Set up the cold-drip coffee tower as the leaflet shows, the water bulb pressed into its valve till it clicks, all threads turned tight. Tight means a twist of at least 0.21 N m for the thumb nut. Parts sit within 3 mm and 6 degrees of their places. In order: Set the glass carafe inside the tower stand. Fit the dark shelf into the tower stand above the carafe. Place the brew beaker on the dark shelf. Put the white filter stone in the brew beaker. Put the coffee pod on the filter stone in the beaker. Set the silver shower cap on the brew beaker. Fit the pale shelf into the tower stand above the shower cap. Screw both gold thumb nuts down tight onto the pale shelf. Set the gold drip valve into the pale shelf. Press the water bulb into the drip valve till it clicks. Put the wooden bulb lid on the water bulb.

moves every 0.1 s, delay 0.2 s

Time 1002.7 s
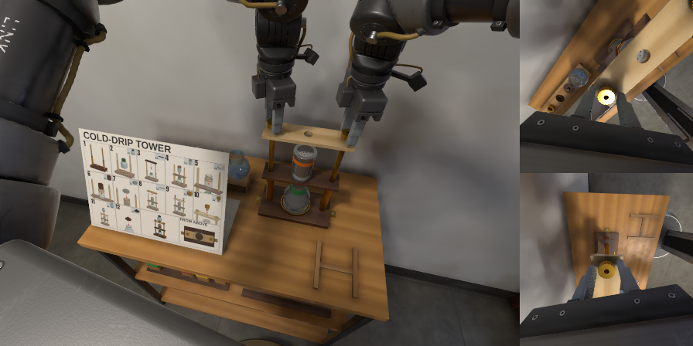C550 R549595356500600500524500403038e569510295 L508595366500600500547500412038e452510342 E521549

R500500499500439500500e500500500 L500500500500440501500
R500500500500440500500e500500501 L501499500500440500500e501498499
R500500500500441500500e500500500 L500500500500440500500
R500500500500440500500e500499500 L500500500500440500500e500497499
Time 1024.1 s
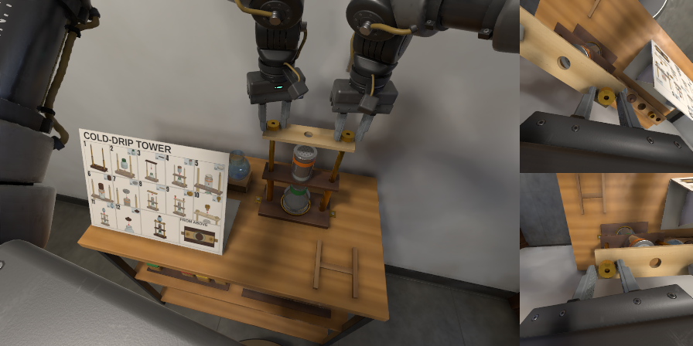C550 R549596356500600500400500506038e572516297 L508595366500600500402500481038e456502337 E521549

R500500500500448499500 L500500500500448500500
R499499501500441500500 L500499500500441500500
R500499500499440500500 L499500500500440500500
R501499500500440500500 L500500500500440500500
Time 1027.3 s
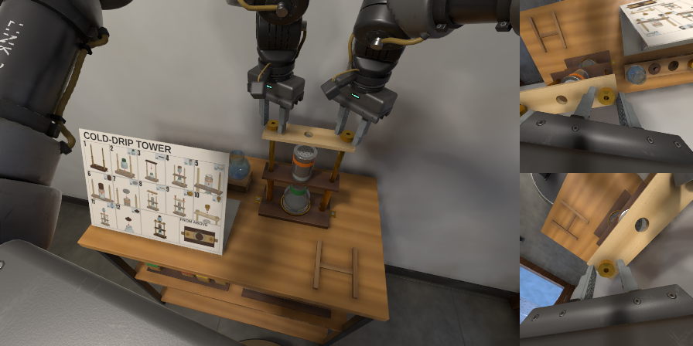C550 R549596356500600500438500578038e568508294 L508595366500600500421500561038e452511343 E521549

L500500500
hold
hold
hold
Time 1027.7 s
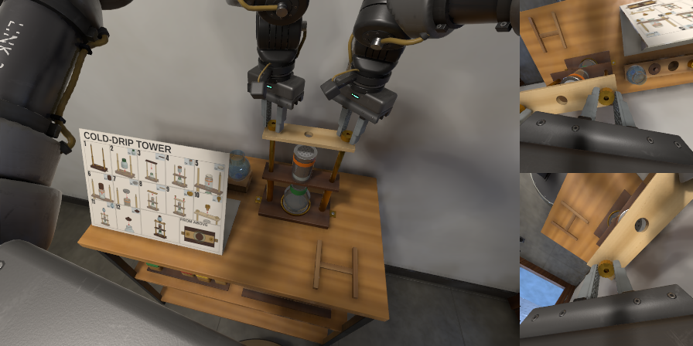C550 R549596356500600500439500579025e568508294 L508595366500600500421500561025e452511343 E521549

R501500500500503500500 L500500500500504500500e500496498
R501500500500521500500 L500500500500522500500e501493496
R501500500500542500500 L500500500500542500500
R501500500500554500500 L500500500500553500500
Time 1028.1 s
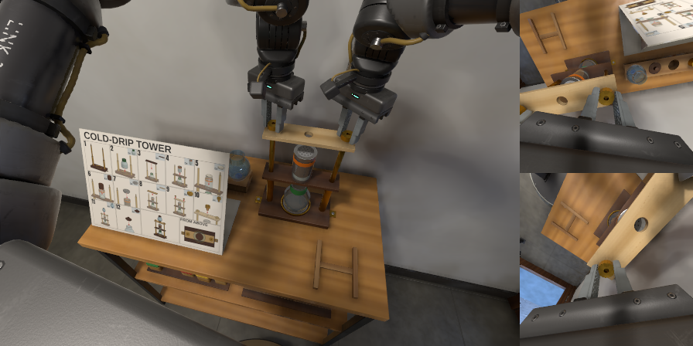C550 R549596356500600500447500585025e569509294 L508595366500600500428500569025e453510342 E521549

R501500500500556500500 L501500500500556500500e503489494
R501500500500556500500 L501500500500556500500
R501500500500556500500 L501500499500556500500
R501500500500557500500 L501500499500557500500e501496497
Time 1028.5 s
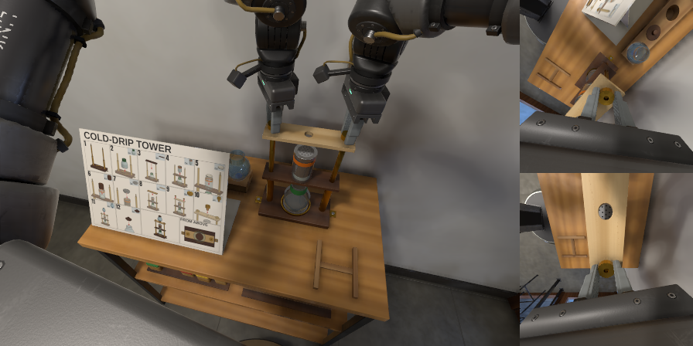C550 R549596356500600500510500599025e571512296 L508596366500600500485500599025e453507341 E521549

R501500500500556500500e501505502 L501500499500556500500
R501500500500556500500e500500500 L501500499500556500500e500501500
R501500500500557500500e499499500 L501500499500557500500e499504502
R501500500500556500500e500500500 L500500499500557500500
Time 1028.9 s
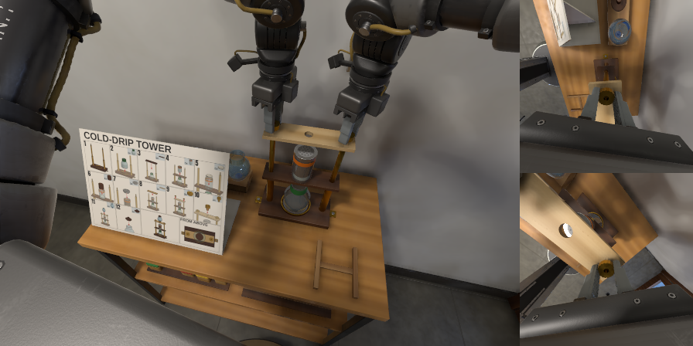C550 R549596356500600500584500555025e572516297 L508596366500600500567500574025e455504339 E521549

R501500500501556500500e500500500 L500500499500556500500e500501501
R501500500501556500500e501501501 L500500499500556500500
R501500500500557500500e500500500 L500500499500556500500e499502501
R501500500501556500500e499499500 L500500498500556500500e499501502
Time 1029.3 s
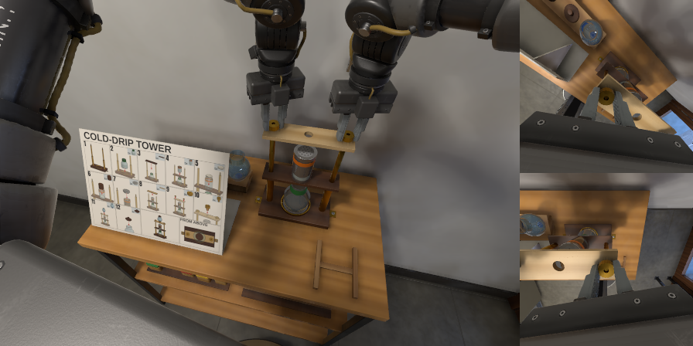C550 R549596356500600500599500489025e572516297 L508595366500600500599500515025e454505339 E521549

R501500500501556499500e500499499 L500500499500556500500e499503502
R501500500500557499500e500500499 L500500499500557500500
R502500500500556499500e499500500 L500500499500557500500e500501500
R502500500500556499500e500500499 L499500499500556500500
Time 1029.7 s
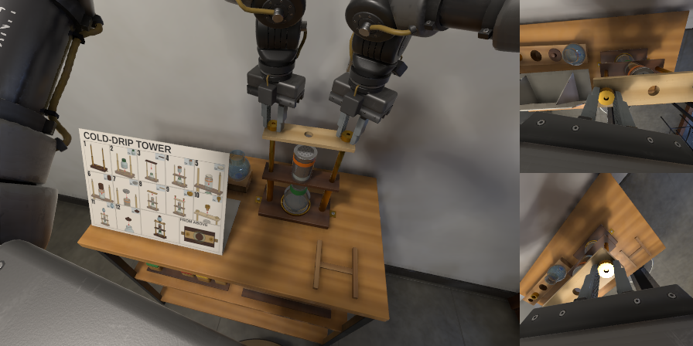C550 R549596356500600500554500416025e572516297 L508596366500600500574500433025e455505339 E521549

R502500500500557499500e500500500 L499500499500556500500e498502501
R502500500500557499500e500500500 L499500499500556500500e498501501
R501500500500554500500e500500500 L499500499500554500500e499501501
R500500500500536500500 L500500499500537500500
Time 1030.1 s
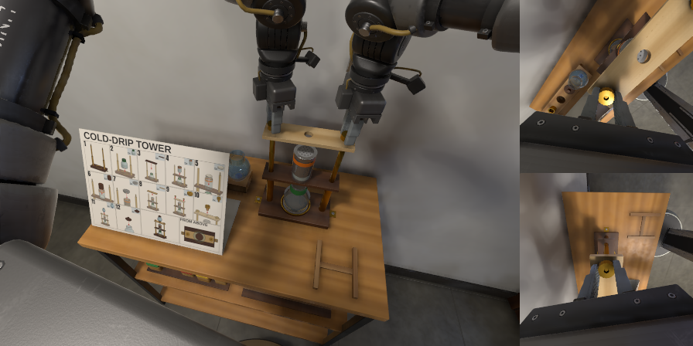C550 R549596356500600500491500400027e572516297 L508596366500600500516500401026e455505339 E521549

R500500500500516500500 L500500499500517500500
hold
hold
R500500501501512500500 L501500499500513500500
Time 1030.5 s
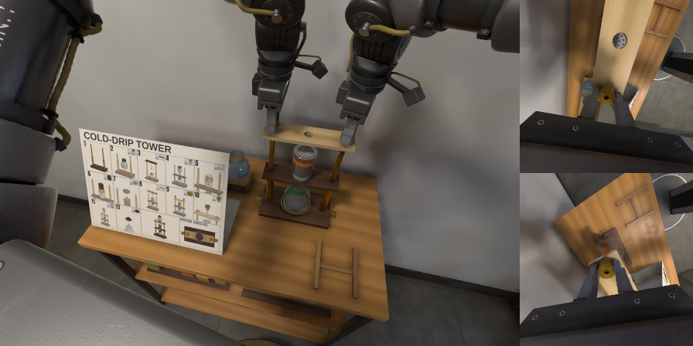C550 R549596356500600499451500413027e572516297 L508596366500600500474500403027e454505339 E521549

R500500501501523500500e500499499 L501500499500523500500e501500500
R500500501500519500500 L501500499500519500500
R500500501500508500500
hold
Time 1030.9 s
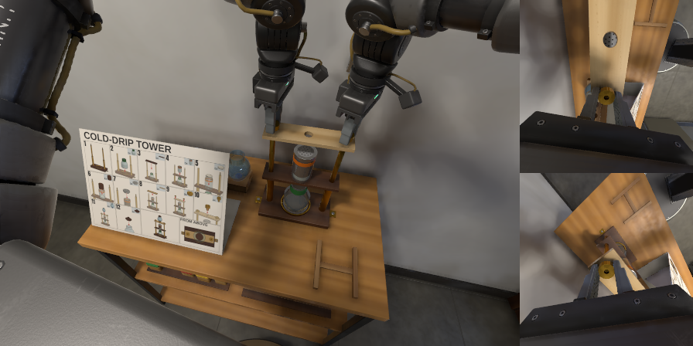C550 R549596356500600499434500425025e572516297 L508596366500600501454501411026e454504339 E521549

hold
L500500499499512500500
L500500500499523500500e498504503
L500500499500520500500
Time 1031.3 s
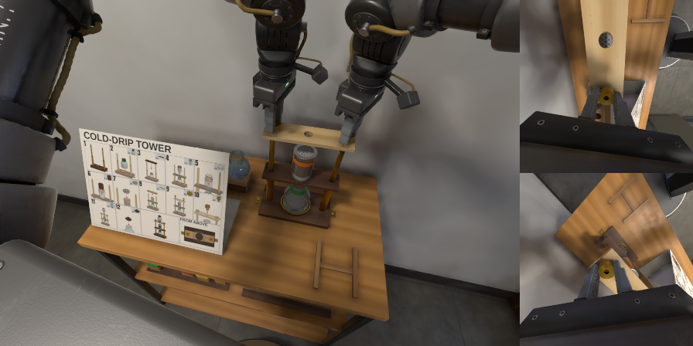C550 R549596356500600499433500426025e571516297 L508596366500600501452500412025e454504339 E521549

hold
L500500499500503500500
hold
hold
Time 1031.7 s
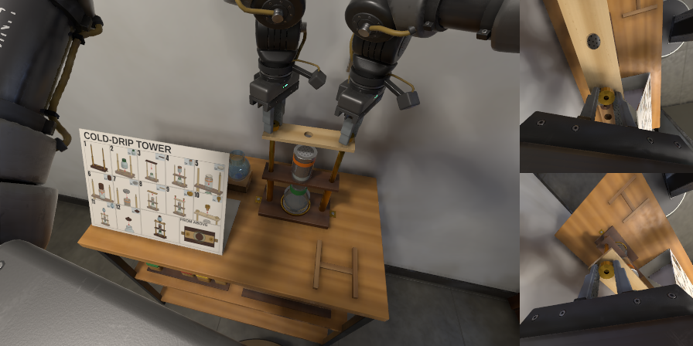C550 R549596356500600499433500426025e572516298 L508596366500600500435500424026e454505340 E521549

R500500501501508500500
R500500501501515500500
R500500501500513500500
hold
hold
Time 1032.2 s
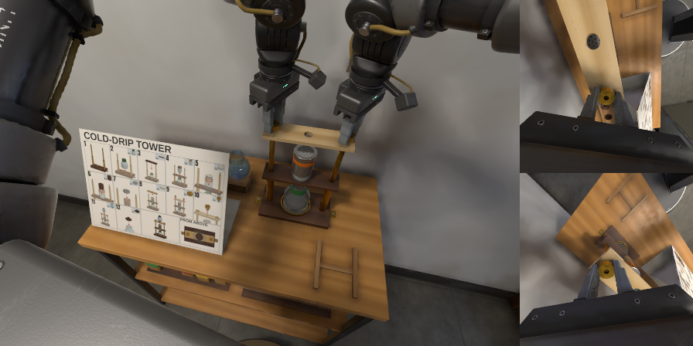C550 R549596356500600500427500432026e572517298 L508596366500600500435500424026e454505340 E521549

R500500501501501500500
hold
hold
hold
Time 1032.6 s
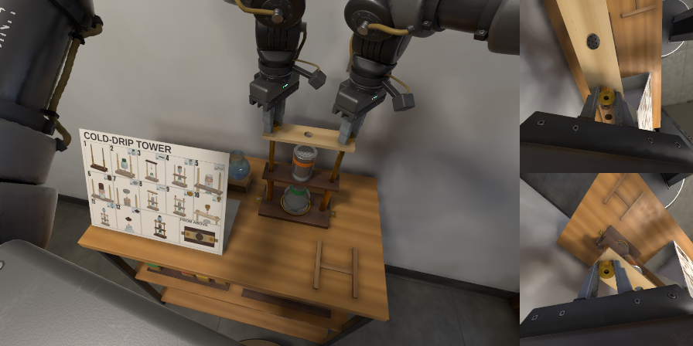C550 R549596356500600500423500436026e572517298 L508596366500600500435500424026e454505340 E521549

R500500501500501500516 L500500499500501500534
hold
hold
hold
hold
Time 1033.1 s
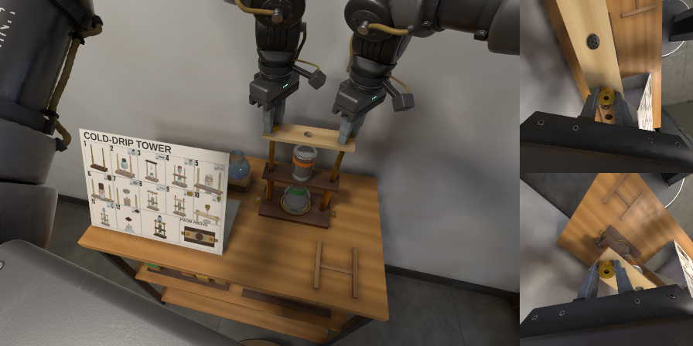C550 R549596356500600499423500436041e572517298 L508596366500600500435500424037e454505340 E521549

hold
R500496500e499494497 L500495501
R500488500e497487494 L500487501
R505482498e500482491 L494483503500497500500
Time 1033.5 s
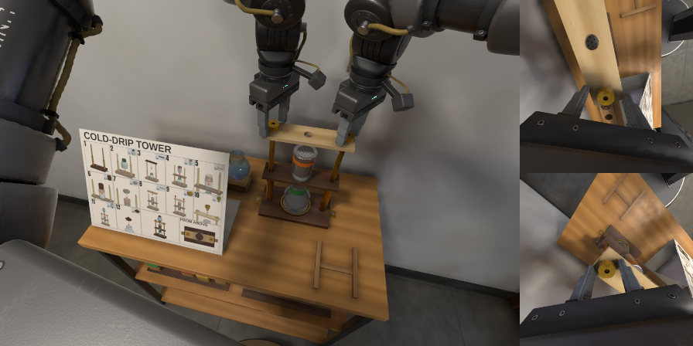C550 R549596356500600500423500437042e571517298 L508596366500600500434500425060e454505339 E521549

R512480494500499500500e508483491 L485483507500491500500
R525483490500499500500 L472492513500485500500
R538490487 L461505520500480500500
R548498485 L454519523499478500500
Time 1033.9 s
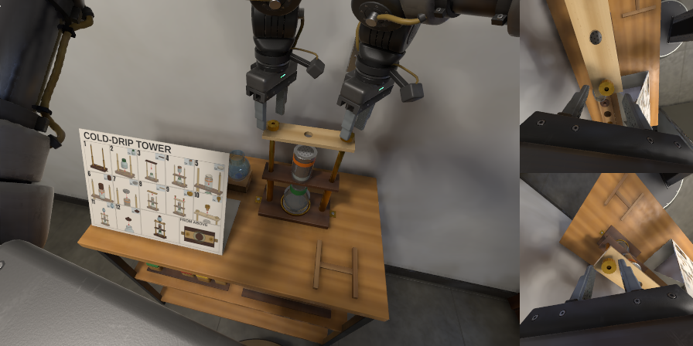C550 R551590355500600500423500436042e572511295 L506590367500600500438500421060e452502338 E521549

R551505485 L452527522500478501500
R544507487 L453531519500479501500
R533506490 L453533518500480500500e464529511
R518503494 L453534517500480500500e464533510
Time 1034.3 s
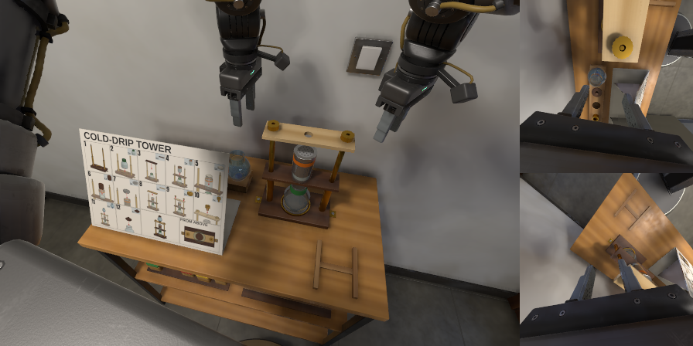C550 R569588349500600500423500436042e588508290 L489596375500600500463500407060e439507342 E521549

R507501497 L453534518500480500500
L454534518500480500500
R500500500500501500500 L455534518501480500500
L454534517501480500500e472532503
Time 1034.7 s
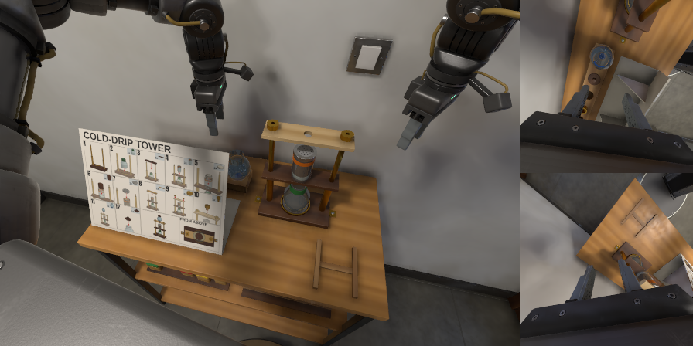C550 R578590346500600500423500436042e596508287 L468611384500600499494499400060e422522346 E521549

L455533517500481500500e475532502
L454534517500480500500
L453534518501480501500
L453534517501480501500e485531500
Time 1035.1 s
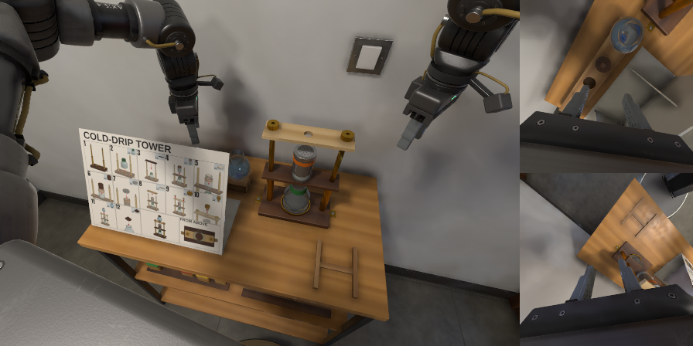C550 R578590346500600500423500436042e596509287 L452623390500600499519499402060e414531347 E521549

L454534518500480500500e487534500
L455534517500480500500e491531501
L456532517501481500500
L463527515501484500500
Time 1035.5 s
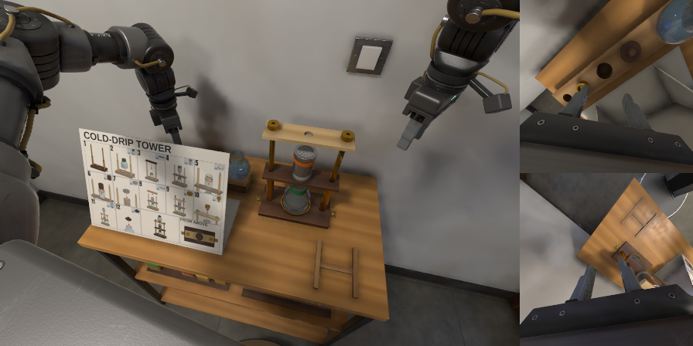C550 R578590346500600500423500436042e596509287 L431639399500600499549499413060e408546347 E521549

L474519510501489500500
L486510506501494501500e502514501
L494504503500497501500
hold
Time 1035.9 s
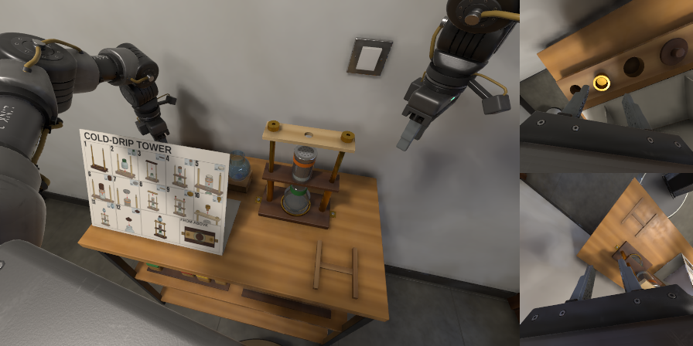C550 R578590346500600500423500436042e596509287 L417649404500600500565500424060e408555347 E521549

hold
L500500500
hold
hold
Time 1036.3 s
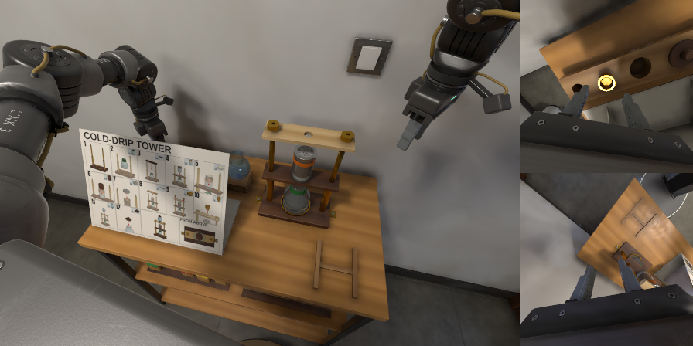C550 R578590346500600500423500436042e596509287 L416649404500600499566500425060e409556348 E521549

L501509500
L502519500
L502526501
L501526501
L501523500501500500500
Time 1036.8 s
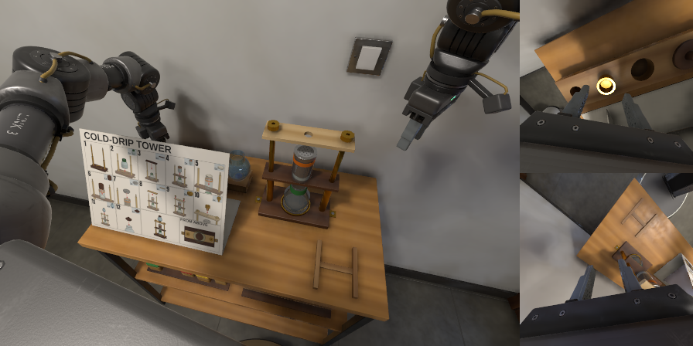C550 R578590346500600500423500436042e596509287 L417655405500600499566500425060e412560349 E521549

L500517500
L500509500
L500504500
hold
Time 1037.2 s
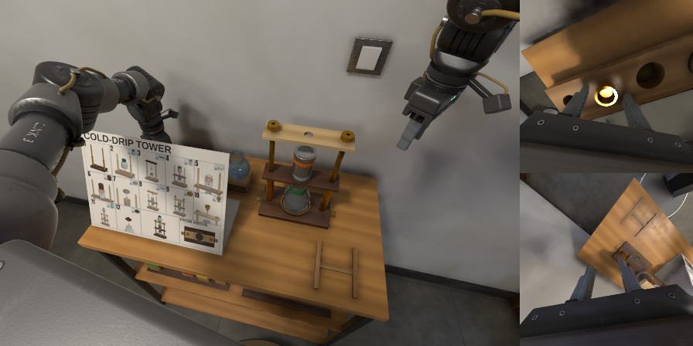C550 R578590346500600500423500436042e596509287 L417663405500600500566500425060e414565349 E521549

hold
hold
L500500500500500500460
L500500500500500500460
L500500500500500500460
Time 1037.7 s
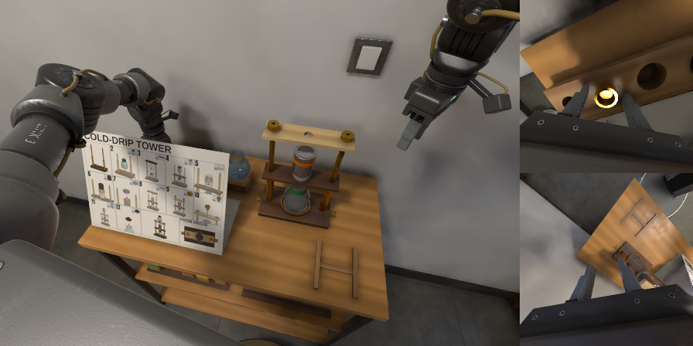C550 R578590346500600500423500436042e596509287 L417663405500600500566500425060e414565349 E521549

L500499500500500500460
L500499499500500500490
L500499499500500500490
L500495500500500500490
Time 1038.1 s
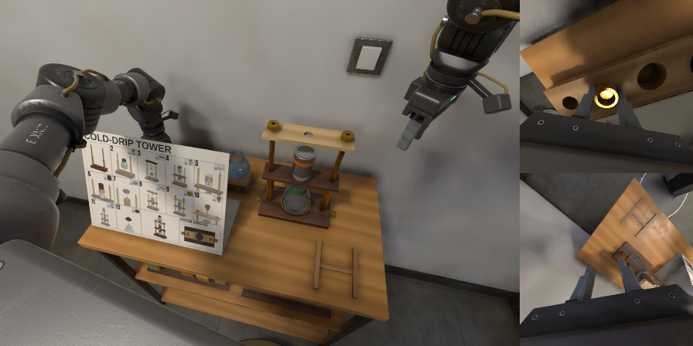C550 R578590346500600500423500436042e596509287 L417663405500600500566500425037e414566349 E521549

L501488500
L501481500
L500476500
L504472497
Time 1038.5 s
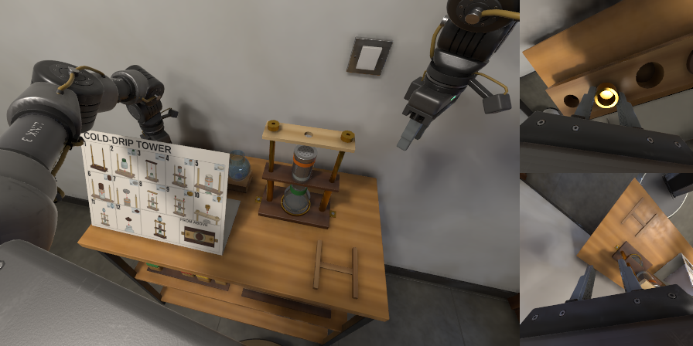C550 R578590346500600500423500436042e596509287 L417659405499600500566500425037e412563348 E521549

L512467495
L523464491
L532461487500501499500
L538460485
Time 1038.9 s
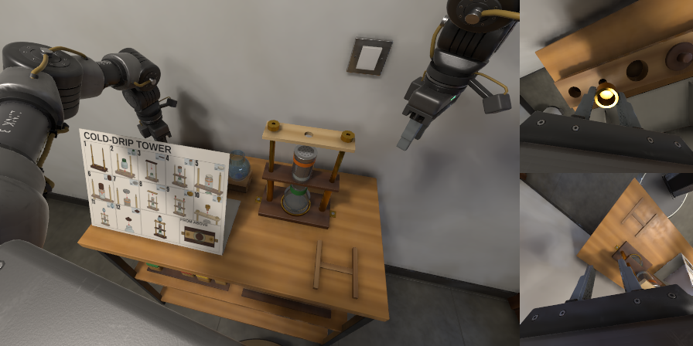C550 R578590346500600500423500436042e596509287 L420649404500600500566501425037e409556348 E521549

L540461485
L542462485499501500500e509473501
L542464485e514471502
L543463485e518469502
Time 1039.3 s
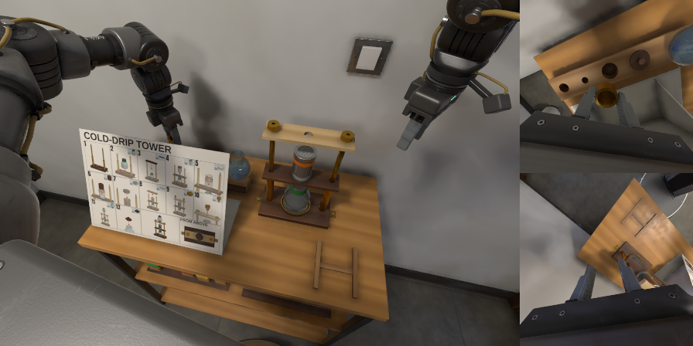C550 R578590346500600500423500436042e596509287 L435633398500600501565500424037e406546347 E521549

L543463485e520469501
L543463485e522469500
L542464485e524469499
L542463486e526467497
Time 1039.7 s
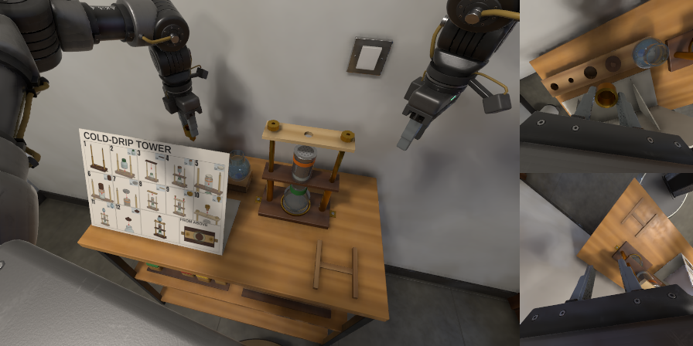C550 R578590346500600500423500436042e596509287 L454617391500600500565500424037e415531347 E521549

L542463486e529468496
L542463486500499500500e530470495
L543463486e533469493
L543463487e535471492
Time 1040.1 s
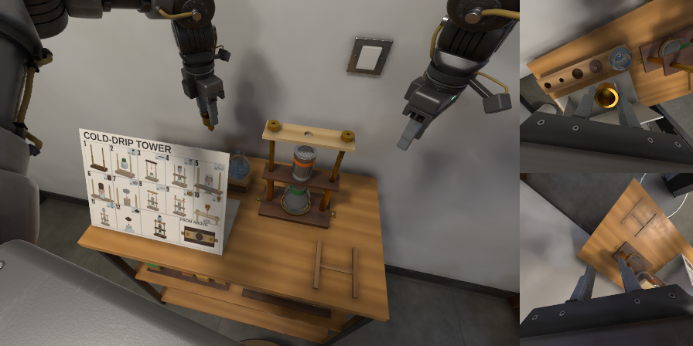C550 R578590346500600500423500436042e596509287 L471602385500600500565500424037e426518345 E521549

L543464487e535474491
L544465486e537473487
L544465486e539474485
L544468484e539480486
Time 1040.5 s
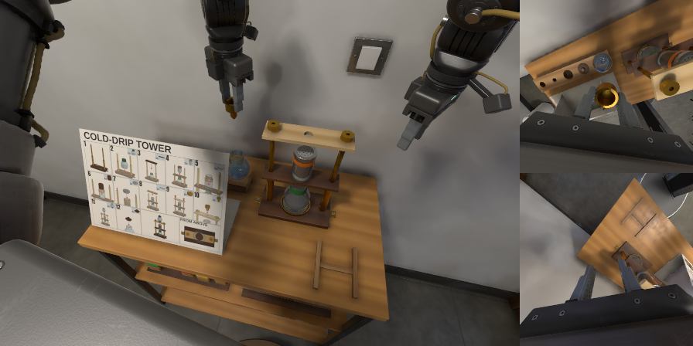C550 R578590346500600500423500436042e596509287 L488588380500600500566500425037e440507341 E521549

L546471483e540482485
L549480480e541484484
L550491477e540492487
L548503475e536502492
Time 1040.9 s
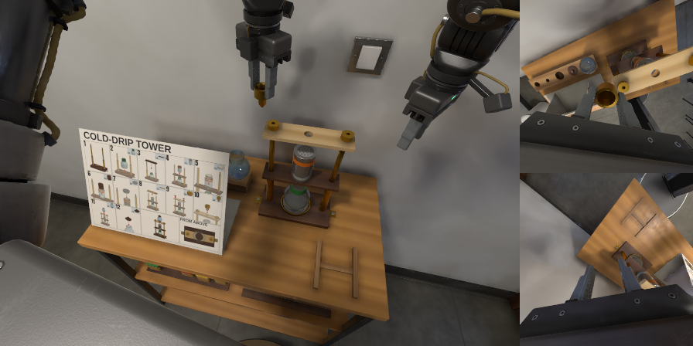C550 R578590346500600500423500436042e596509287 L504577374500600500566500425037e452500337 E521549

L546513475e533509496
L537516479500499500500e526510498
L525513485e518508499
L513507491e509505499
